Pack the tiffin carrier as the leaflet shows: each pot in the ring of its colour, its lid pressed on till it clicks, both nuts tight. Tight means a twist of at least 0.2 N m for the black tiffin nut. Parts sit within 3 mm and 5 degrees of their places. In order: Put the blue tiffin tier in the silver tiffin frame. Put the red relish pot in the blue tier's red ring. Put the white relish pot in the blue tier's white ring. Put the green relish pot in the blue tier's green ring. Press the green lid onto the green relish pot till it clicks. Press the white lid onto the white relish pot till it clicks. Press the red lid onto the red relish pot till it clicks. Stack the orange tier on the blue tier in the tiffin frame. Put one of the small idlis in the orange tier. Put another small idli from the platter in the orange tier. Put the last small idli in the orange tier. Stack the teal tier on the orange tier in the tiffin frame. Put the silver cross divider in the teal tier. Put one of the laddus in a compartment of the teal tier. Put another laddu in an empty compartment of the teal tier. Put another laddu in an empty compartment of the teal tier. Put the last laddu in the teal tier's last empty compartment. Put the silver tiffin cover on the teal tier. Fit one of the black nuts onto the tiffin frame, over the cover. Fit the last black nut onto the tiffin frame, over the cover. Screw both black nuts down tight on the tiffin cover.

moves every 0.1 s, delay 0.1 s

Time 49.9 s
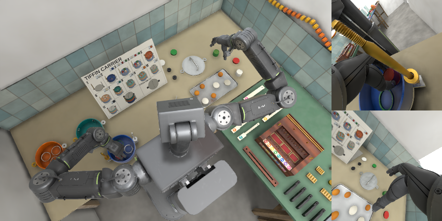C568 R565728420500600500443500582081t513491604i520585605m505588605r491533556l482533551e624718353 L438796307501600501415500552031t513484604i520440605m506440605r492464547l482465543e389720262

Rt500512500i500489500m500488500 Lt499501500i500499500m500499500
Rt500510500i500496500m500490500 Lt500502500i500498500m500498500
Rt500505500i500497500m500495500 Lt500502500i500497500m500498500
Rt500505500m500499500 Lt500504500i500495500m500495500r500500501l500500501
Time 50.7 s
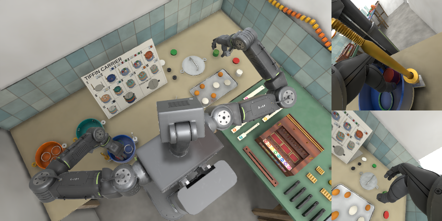C568 R565728420500600500443500582049t513510604i520570606m505571605r492534555l482533550e624718353 L438796307501600501415500552043t513489604i520433605m506433605r492465551l482467546e389720262

R505505500e500506498 L500495499r500500502l500500501
R512513502500499500500e500512495 L500488499r500500502l500500501
R523525506e502515487 L500476500l500500501
R533535509500498500500e502521482 L501466501500499500500r500500502l501500501
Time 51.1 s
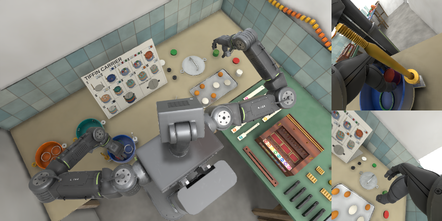C568 R567731421500600500442500582051t513508604i520571606m505572605r492534556l482533550e624721351 L438794307501600501414500552043t513488604i520433605m506433605r492466554l482467548e389719261

R540543511500497500500e502523479 L501459503500495500500l501500502
R543548512 L500456506500490500500
R545549512501497500500 L500455509500484500500
R545550512 L500454512500480500500e501483487
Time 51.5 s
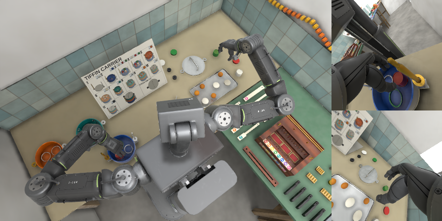C568 R580745425500600499440501580052t513508604i520571606m505572605r492534556l482533550e624727344 L438781308501600502411500546043t513488604i520433605m506433605r492466555l482467550e389714257

R546550512501497499500e496521490 L500453514499478500500e501482488
R546550512501497499500e495520495 L501453515499477500500
R545550512 L501453516499476500500
R545550512500497500500 L501453516500475500500
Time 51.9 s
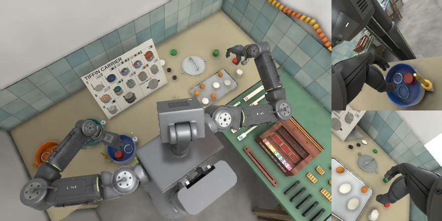C568 R595761430500600500437500578052t513508604i520571606m505572605r492534556l482533550e623733342 L438765313500600501403500523043t513488604i520433605m506433605r492466555l482467550e389708253

R544548512 L501452516500475499500
R542547511501498499500 L501452515500475499500
R535546509501498499500 L500453515500476499500
R527544507 L500453515500476500500
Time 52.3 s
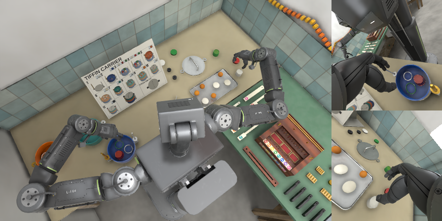C568 R609778434499600499435500576052t513508604i520571606m505572605r492534556l482533550e621737345 L438750319500600501400500495043t513488604i520433605m506433605r492466555l482467550e390705251

R517538504 L500453516500476500500e502482500
R509530502 L501452516500475499500
R503519500 L501452516500475499500
L500452515500476499500
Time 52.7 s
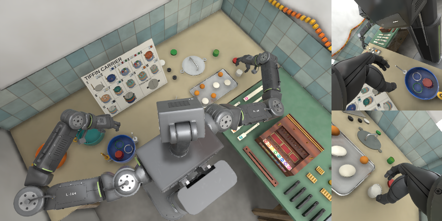C568 R614790436500600500434500575052t513508604i520571606m505572605r492534556l482533550e619740348 L438735324499600501405499469043t513488604i520433605m506433605r492466555l482467550e391699251

L500452515500476499500
L500452515500476500500
L501453515500476500500
L501453515500476500500e504476509
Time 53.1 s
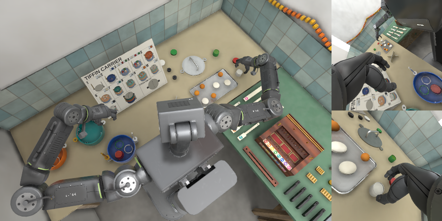C568 R614792436500600500434500576052t513508604i520571606m505572605r492534556l482533550e619740348 L438719330499600500417500444043t513488604i520433605m506433605r492466555l482467550e391693253

L501454515500476499500e505475509
L501456514500477499500e506474509
L500463511500481500500
L500473508501486500500
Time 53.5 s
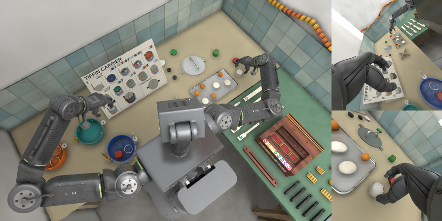C568 R614792436500600500434500576052t513508604i520571606m505572605r492534556l482533550e619740348 L439704335500600499435500424043t513488604i520433605m506433605r492466555l482467550e393685256

L500484504
hold
hold
hold
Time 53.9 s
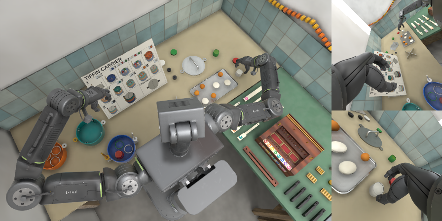C568 R614792436500600500434500576052t513508604i520571606m505572605r492534556l482533550e619740348 L439699337500600500442500418043t513488604i520433605m506433605r492466555l482467550e393683257

hold
hold
hold
R500498498 L499499497
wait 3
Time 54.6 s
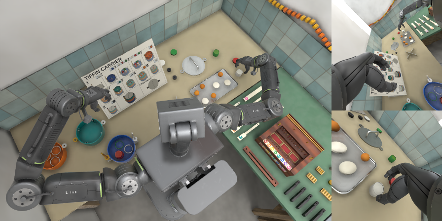C568 R614792435500600500434500576052t513508604i520571606m505572605r492534556l482533550e619740347 L438699337500600500442500419043t513488604i520433605m506433605r492466555l482467550e393683257

hold
R500504498
R500509498
R500514498500499500500
R500517499
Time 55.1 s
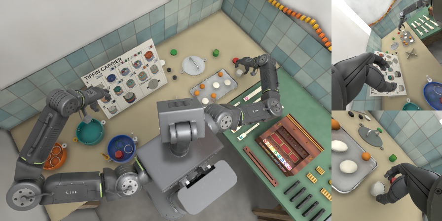C568 R615794435500600500434500575052t513508604i520571606m505572605r492534556l482533550e619741348 L438699337500600500442500419043t513488604i520433605m506433605r492466555l482467550e393683257

R500516499
R500514499
Re500500501
hold
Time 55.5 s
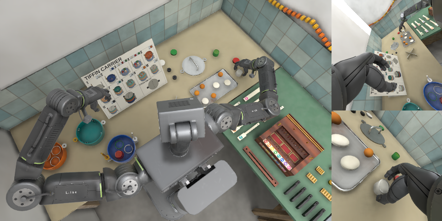C568 R614799435500600500434500575052t513508604i520571606m505572605r492534556l482533550e617743349 L438699337500600500442500419043t513488604i520433605m506433605r492466555l482467550e393683257

hold
hold
hold
Rt500503500i500498500m500497500
Rt500505500i500496500m500495500
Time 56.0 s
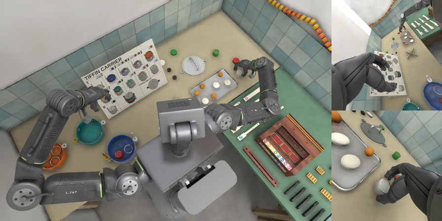C568 R615800435500600500434500575051t513508604i520571606m505571605r492534556l482533550e618742349 L438699337500600500442500419043t513488604i520433605m506433605r492466555l482467550e394683257

Rt500505500m500495500
Rt500505500i500496500m500495500
Rt500504500i500495500m500495500
Rt500504500i500495500m500495500
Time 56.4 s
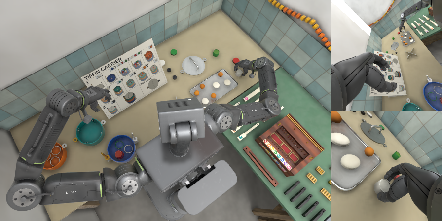C568 R615800435500600500434500575038t513514604i520566606m505564605r492534556l482533550e618742349 L438699337500600500442500419043t513488604i520433605m506433605r492466555l482467550e394683257

Rt500504500i500494500m500495500 L500500498
Rt500504500i500494500m500499500
Rt499500500i500499500m500499500
Rt500507499i500497499m500496499r500500499l500500499
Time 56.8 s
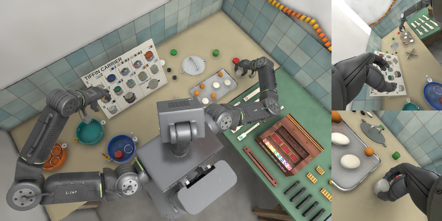C568 R615799435500600500434500575035t513515605i520561606m505562606r492534556l482533550e618742349 L439699337500600500442500419043t513488604i520433605m506433605r492466555l482467550e393683257

Rt501514497i499494498m500493498r500500497l500500498
hold
Rt501514497i499493499m500493498l501500498
R500494499r500500498l501500498
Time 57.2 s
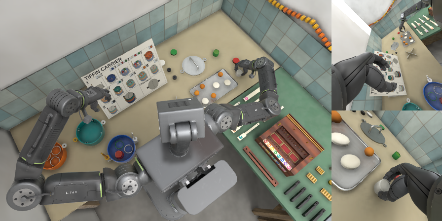C568 R615800435500600500434500575032t513517604i520561605m505561605r492534553l482533548e618742349 L439699337500600500442500419043t513488604i520433605m506433605r492466555l482467550e394683257

R500488499t501513498r500500498
R500476498r500500498l500500498
R500464498
R500453498r500500498l500500498
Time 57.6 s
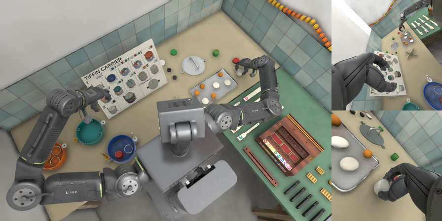C568 R615793435500600500434500575032t513516605i520561605m505561605r492534551l482533546e619740347 L439699337500600500442500419043t513488604i520433605m506433605r492466555l482467550e394683257

R500448498t501515497i500492499m499492498r500500498
R500453498t502517496i499491498m499491497r500500498l500501498
R499464499t502519495m500490497r500501498
R499478499
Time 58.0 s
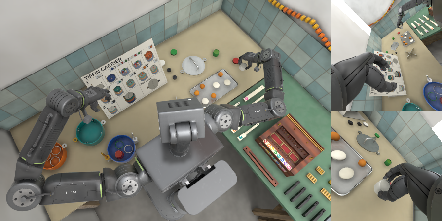C568 R615778435500600500434500575031t513517605i520560606m505561605r492534548l482534544e621736346 L439699337500600500442500419043t513488604i520433605m506433605r492466555l482467550e393683257

Rt501516496i499492498m500492497l500501499
Rt501513497i499494498m500493498r500501499
hold
Rm500494498r499501499
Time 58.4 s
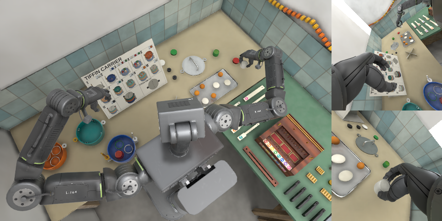C568 R614776435500600500434500575032t513516604i520560605m505561605r492535547l482535543e621735347 L439699337500600500442500419043t513488604i520433605m506433605r492466555l482467550e393683257

Ri500494499
B498499505
B493495519
B486490537
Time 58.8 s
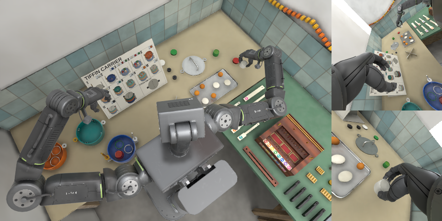C568 R612776437500600500432500573032t513516604i520560605m505561605r491536547l482535543e621735348 L438699335500600500444500417043t513488604i520433605m506433605r492466555l482467550e395683254

B481486550
B481485551
B484488543
B490493526
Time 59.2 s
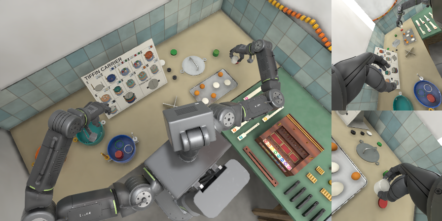C568 R599776445500600500422500563032t513516604i520560605m505561605r491536547l482535543e620735359 L442698319500600500456500410043t513488604i520433605m506433605r492466555l482467550e410683234

R497499501
hold
hold
hold
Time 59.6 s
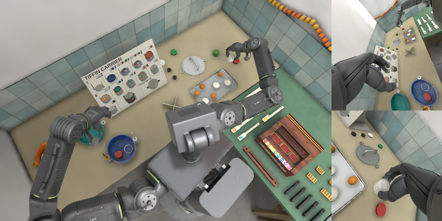C568 R597776447500600500421500562032t513516604i520561605m505561605r491536547l482535543e620735361 L441699318500600500458500409043t513488604i520433605m506433605r492466555l482467550e412683232

hold
hold
Re497506500
Re495511501
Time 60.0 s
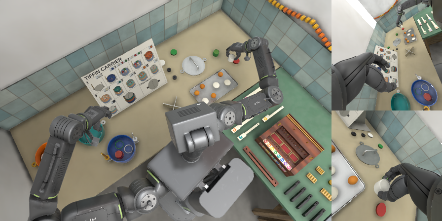C568 R597776447500600500421500562032t513516604i520561605m505561605r491536547l482535543e619736361 L442699318500600500458500409043t513488604i520433605m506433605r492466555l482467550e412683232

R499499498e493515501 L498501498
R494499495500497500500e496509500 L494506498
R486500492500494500500e501500498 L488513497
R473500485500488500500e503497497 L477525497
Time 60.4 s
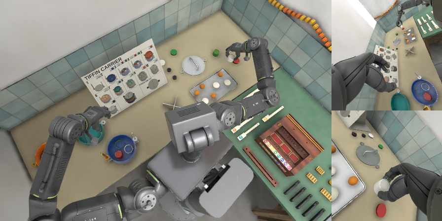C568 R596776446500600500420500560032t513516604i520561605m505561605r491536547l482535543e618739361 L440700318500600500458500409043t513488604i520433605m506433605r492466555l482467550e411684231

R461501480500482500500e500502498 L467537496
R452501475500478500500t500514497i498493499m500493498e498506498 L458546496
R448501474500476500500t500516497i498492499m500492498 L455551496
R446502473500475501500t501518496i499491498m500491497 L453552496
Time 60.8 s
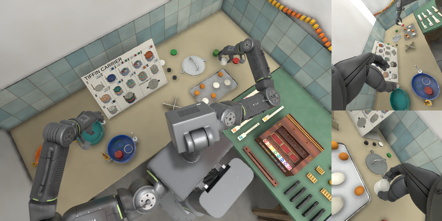C568 R582777439501600500409501541032t513516604i520561605m505561605r491536547l482535543e618740360 L428714317501600500457500410043t513488604i520433605m506433605r492466555l482467550e410692227

R446502472500474501500t501519496 L453553496
R446502472500474501500 L453553496
R446502472500474501500 L453553496
R445502472500475501500e494493517 L454552496
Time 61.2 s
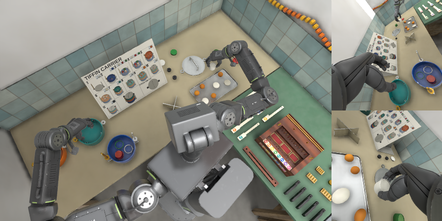C568 R564778431501600500401501514031t513517604i520560605m505561605r491536547l482535543e616740363 L412731317501600500457500410043t513488604i520433605m506433605r492466555l482467550e410700225

R445502472500475501500 L456550496e497513504
R445502472500475501500 L463542497e497507506
R446502472500474501500 L472531497e498504504
R446503472499474501500 L483519498e498504504
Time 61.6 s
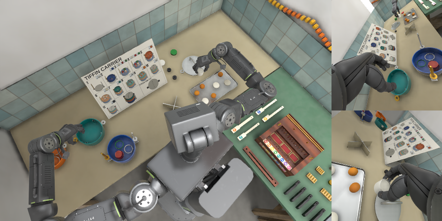C568 R546779422501600501401501485031t513517604i520560605m505561605r491536547l482535543e614736370 L399746316501600500457500410043t513488604i520433605m506433605r492466555l482467550e409703226

R446502472499475501500
R448502473500476501500
R453502475500478501500e475476535
R455502476500478501500e470503527
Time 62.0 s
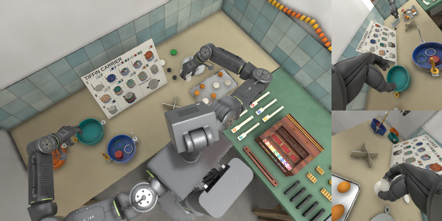C568 R528780413501600500409501458031t513517604i520560605m505561605r491536547l482535543e607727382 L397748316500600500458500409043t513488604i520433605m506433605r492466555l482467550e409704226

R453502476500478501500e463530520
R449501474500476501500
R445501473500475501500
R443500469501474501500e444531519
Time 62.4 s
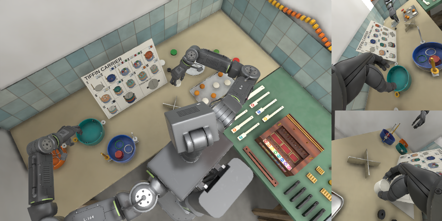C568 R513781405500600500423500436031t513517604i520560605m505561605r491536547l482535543e594738388 L397748316500600500458500409043t513488604i520433605m506433605r492466555l482467550e409704226

R442500465501475501500e444514522
R444500460501476500500e445503522
R446500455500477500500e445501519
R449499450500479501500e445499516
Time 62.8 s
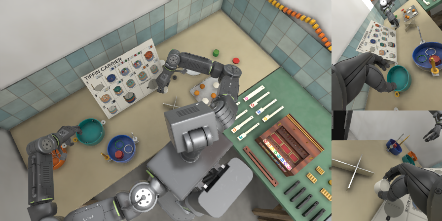C568 R494782393501600500443501418031t513517604i520560605m505561605r491536547l482535543e575742395 L397748316500600500458500409043t513488604i520433605m506433605r492466555l482467550e409704226

R451498446500481501500t502519495i498491498e446497513
R453498444500482501500e445491512
R454498443500483501500e442487510
R454498443499484501500e439483507
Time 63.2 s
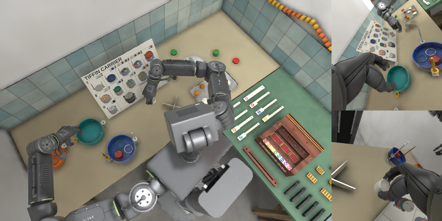C568 R478782375500600501463501407031t513517604i520560605m505561605r491536547l482535543e557740399 L397748316500600500458500409043t513488604i520433605m506433605r492466555l482467550e409704226

R455498443499484501500e435480503
R455498443499484501500e432477498
R455498443500483501500e429477491
R455498443500484501500e429481483
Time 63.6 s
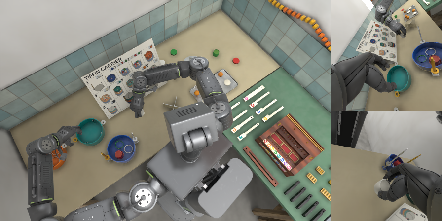C568 R462781357500600501481501402031t513517604i520560605m505561605r491536547l482535543e535733399 L397748316500600500458500409043t513488604i520433605m506433605r492466555l482467550e409704226

R455498443499484501500e429482476
R456499442499484501500e431489468
R457499441499484501500e433494460
R467502438499485501500e441493459
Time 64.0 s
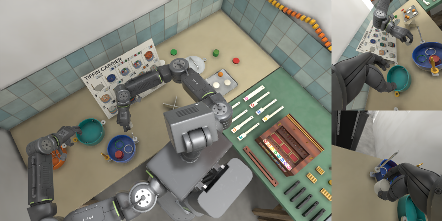C568 R447781339501600501500501400031t513517604i520560605m505561605r491536547l482535543e512729390 L397749315500600500458500409043t513488604i520433605m506433605r492466555l482467550e409704226

R484507435499486501500e456496464
R503512440499490501500
R520516451499494501500
R524519466
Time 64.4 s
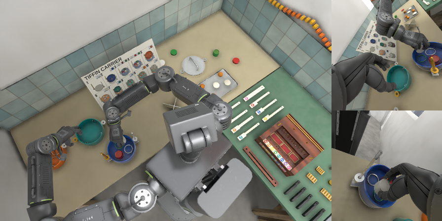C568 R445784319500600501513501401031t513517604i520560605m505561605r491536547l482535543e501728380 L397748315500600500458500409043t513488604i520433605m506433605r492466555l482467550e409704226

R519522481
R511519491
R505513496t501513498i499494499m500494499
hold
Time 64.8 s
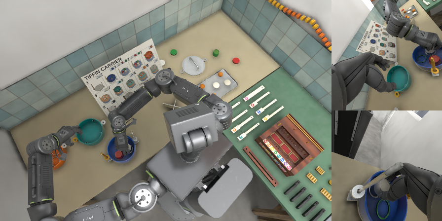C568 R450791314500600500514500401032t513517604i520560605m505561605r491536547l482535543e502732380 L397748316500600500458500409043t513488604i520433605m506433605r492466555l482467550e409704226

Rt501513497
Ri499493499m500493498
hold
hold
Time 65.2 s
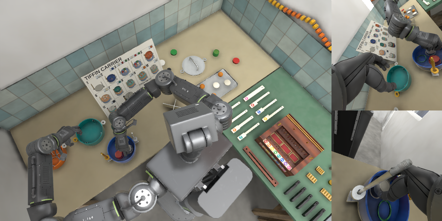C568 R450791314500600500514500401032t513517604i520561606m505561606r491536547l482535543e502733379 L397748315500600500458500409043t513488604i520433605m506433605r492466555l482467550e409704226

hold
R502499501 L502499501
L503498502
hold
hold
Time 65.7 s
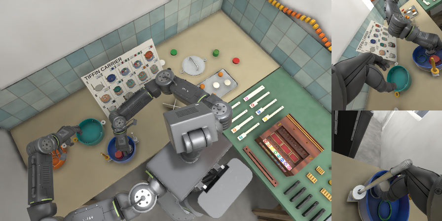C568 R450791315500600500514500401032t513517604i520561606m505561606r491536547l482535543e503733380 L397748316500600500458500409043t513488604i520433605m506433605r492466555l482467550e409704226

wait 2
R501502501
R501505501
R501507502
R501508501
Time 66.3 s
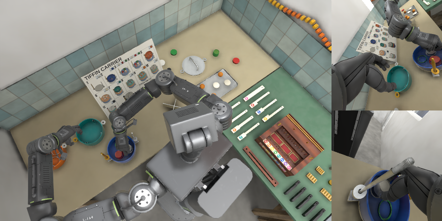C568 R450792315500600500514500401032t513517604i520561606m505561606r491536547l482535543e503734379 L397748316500600500458500409043t513488604i520433605m506433605r492466555l482467550e409704226

R501509501
R502508500
R502506500
hold
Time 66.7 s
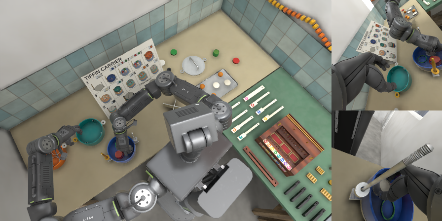C568 R450795315500600500514500401032t513517604i520561606m505561606r491536547l482535543e503735379 L397748316500600500458500409043t513488604i520433605m506433605r492466555l482467550e409704226

Rt500513497
Rt500514497
R501500500t500516497i499492498m500492498
Rt500518496i499491498
Rt500509498i499496499m500496499
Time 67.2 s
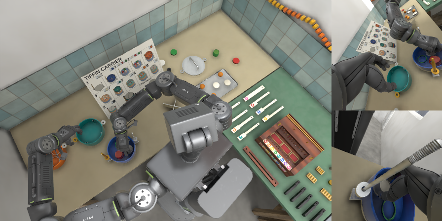C568 R450796315500600500514500401032t513516604i520560605m505561605r491536547l482535543e503735379 L397748316500600500458500409043t513488604i520433605m506433605r492466555l482467550e409704226

Rt501500500i500501500m500501500
Rt500499500i500501500
Rt500499500i500502500m500502500
Rt500498500i500502500m500502500
Rt500497500i500503500m500503500
Rt500496500i500505500m500504500r500499503l500499503
Rt500498500i500504500
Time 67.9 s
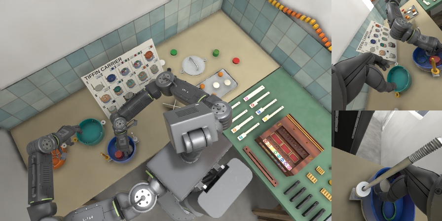C568 R450796315500600500514500401040t513513604i520564606m505565606r491536547l482535543e503735379 L397748316500600500458500409043t513488604i520433605m506433605r492466555l482467550e409704226

Ri500502500r500499506l501499505
Rr500500504l500500503
R501497500r500500502l500500502
R501492500r500500502l500500501
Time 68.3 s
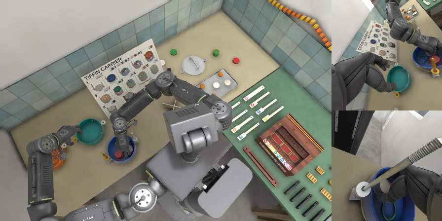C568 R450796315500600500514500401044t513511604i520567606m505567606r491535553l482534548e503735379 L397748316500600500458500409043t513488604i520433605m506433605r492466555l482467550e409704226

R502481500l500500501
R502467500
R502453500r500500501l501500501
R501442500
